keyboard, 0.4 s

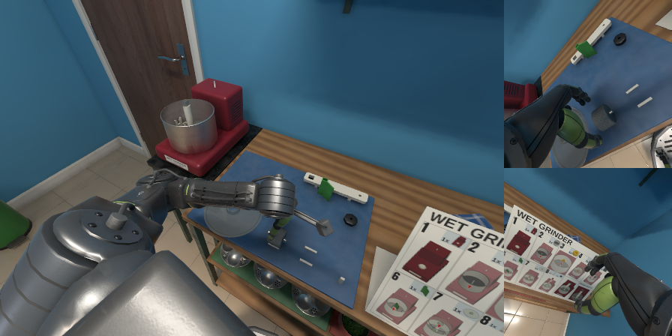R 488 295 -22, -1 100 1, 64 0 77, 61, tips 15 9 124, 24 85 125, 6 85 126, -10 40 66, -22 39 60. L 73 527 303, -19 98 -8, -49 -16 -86, 72, tips 15 -3 125, 24 -90 125, 6 -90 125, -10 -40 66, -22 -39 59. Base. Head 39 45. Camera 625, 0 71 70, 100 0 0

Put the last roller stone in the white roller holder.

L> f6 s1 x1
